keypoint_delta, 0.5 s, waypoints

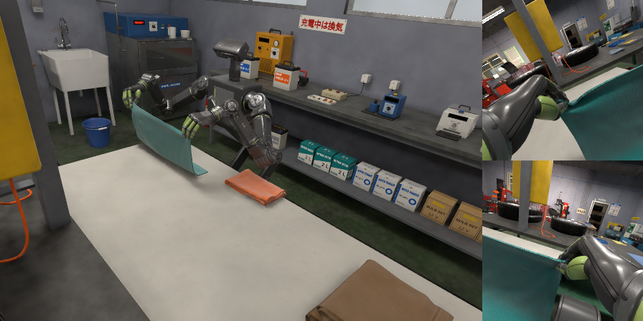R -528 531 1503, 7 75 -65, -61 -49 -63, 0, tips 17 44 124, 22 55 127, 4 47 125, -12 47 122, -28 49 109. L -194 524 1180, -53 83 -16, 60 50 62, 0, tips 15 -47 121, 21 -55 125, 4 -55 124, -12 -50 122, -27 -52 109. Base. Camera 1549, 4 47 88, 100 -8 0

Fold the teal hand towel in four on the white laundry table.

R475541475499499500499499500t505541473i496470485m501488493r500500500l500500500 L475539473500499500500499500t506467478i498523488m500509495r500500500 B500500500
